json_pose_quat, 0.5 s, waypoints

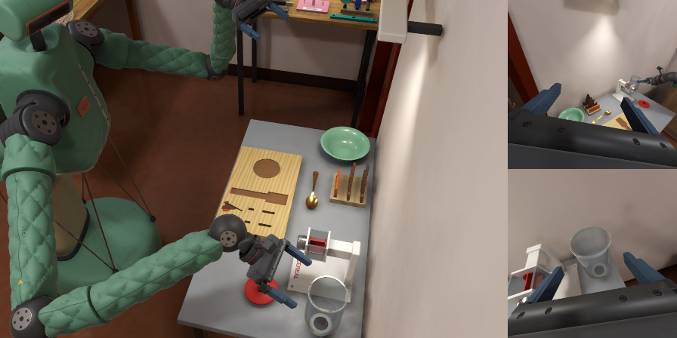R 846 -649 983, 81 -27 -52, -32 -95 -1, 110. L 762 73 1247, 71 -68 -17, -71 -68 -20, 110. Base. Camera 759 -1218 1958, -3 69 -72, 100 4 0
{"right": {"position": [0.846, -0.649, 0.983], "rotation": [0.076, 0.859, -0.146, 0.485], "gripper": 0.110}, "left": {"position": [0.762, 0.073, 1.247], "rotation": [0.180, 0.678, -0.356, 0.618], "gripper": 0.110}, "base": [0.000, 0.000, 0.000]}

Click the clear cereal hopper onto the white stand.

{"right": {"position": [0.921, -0.674, 0.937], "rotation": [0.084, 0.856, -0.147, 0.488]}, "left": {"position": [0.762, 0.073, 1.246]}}
